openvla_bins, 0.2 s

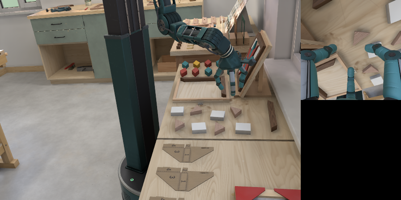R 340 -51 1248, 17 89 42, -92 31 -26, 74, tips 0 -45 153, 39 23 152, -39 23 153. Base. Camera 635, -11 -90 -43

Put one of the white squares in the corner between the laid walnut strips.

127 136 99 138 177 153 128 128 128 128 128 128 128 128 128 128 128 128 128
